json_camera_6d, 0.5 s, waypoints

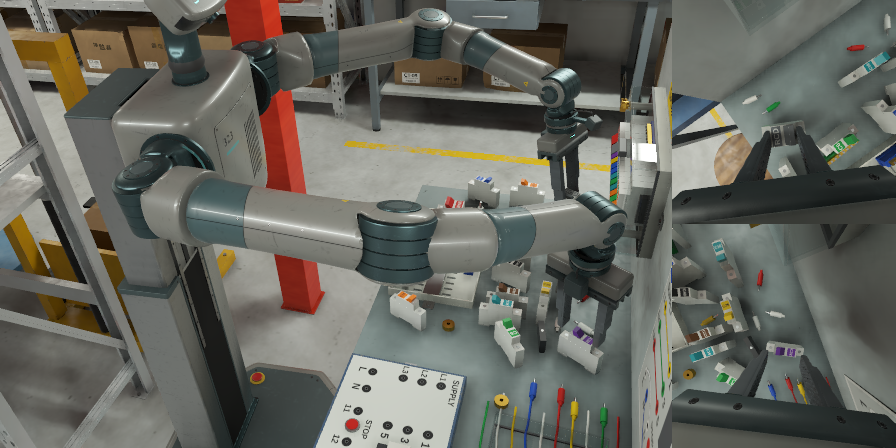R 434 185 1148, 17 74 65, 65 41 -63, 58. L 531 -66 1492, 23 86 46, -72 47 -51, 44. Base. Camera 977, -9 -79 -61
{"right": {"position": [0.434, 0.185, 1.148], "rotation": [0.738, -0.533, 0.413, 0.654, 0.414, -0.633], "gripper": 0.058}, "left": {"position": [0.531, -0.066, 1.492], "rotation": [0.652, 0.219, -0.726, -0.723, 0.467, -0.508], "gripper": 0.044}, "base": [0.000, 0.000, 0.000]}

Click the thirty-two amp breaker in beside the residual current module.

{"right": {"position": [0.433, 0.184, 1.147], "rotation": [0.738, -0.534, 0.413, 0.654, 0.414, -0.633], "gripper": 0.058}, "left": {"position": [0.466, -0.130, 1.433], "rotation": [0.472, 0.311, -0.825, -0.859, 0.370, -0.352], "gripper": 0.031}, "base": [0.000, 0.000, 0.000]}
